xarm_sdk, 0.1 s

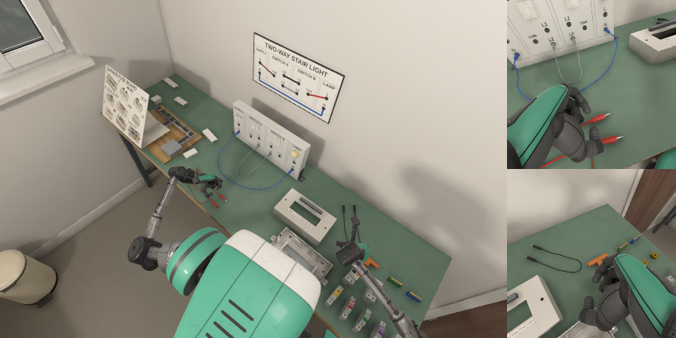R 458 -101 176, 24 46 -86, 57 -78 -26, 14, tips 18 27 107, 17 68 108, 6 44 74, -10 40 66, -21 39 59. L 324 486 65, -4 -44 -89, -100 2 4, 14, tips 17 -27 107, 17 -67 108, 6 -44 74, -10 -40 66, -22 -39 59. Base. Camera -61 -67 1146, 46 38 -80, 66 -75 2
right.set_servo_cartesian([458.1, -100.9, 175.7, -163.4, -26.7, 28.2])
right.set_gripper_position(125)
right.move_thumb(17.6, 26.6, 106.8)
right.move_index(17.2, 67.5, 108.2)
right.move_middle(5.9, 43.8, 74.4)
right.move_ring(-10.0, 40.3, 66.0)
right.move_little(-21.3, 39.2, 59.2)
left.set_servo_cartesian([324.2, 485.9, 65.2, 177.7, -26.4, -89.9])
left.set_gripper_position(124)
left.move_thumb(17.3, -26.7, 106.7)
left.move_index(17.2, -67.5, 107.7)
left.move_middle(6.5, -43.9, 74.1)
left.move_ring(-10.2, -40.0, 66.0)
left.move_little(-21.6, -39.0, 59.2)
base.move(0.0, 0.0, 0.0)

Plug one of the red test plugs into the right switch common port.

right.set_servo_cartesian([458.3, -100.6, 175.7, -163.4, -26.6, 28.2])
right.move_thumb(17.6, 25.9, 107.5)
right.move_index(17.2, 67.4, 108.2)
right.move_middle(5.7, 43.9, 73.8)
right.move_ring(-10.0, 40.3, 65.3)
right.move_little(-21.0, 39.2, 59.2)
left.set_servo_cartesian([307.3, 501.2, 48.8, 179.4, -26.1, -96.7])
left.set_gripper_position(125)
left.move_thumb(17.3, -26.8, 106.7)
left.move_index(17.3, -68.1, 107.4)
left.move_middle(6.5, -43.5, 73.6)
left.move_ring(-10.2, -39.9, 65.9)
left.move_little(-21.4, -39.0, 59.2)
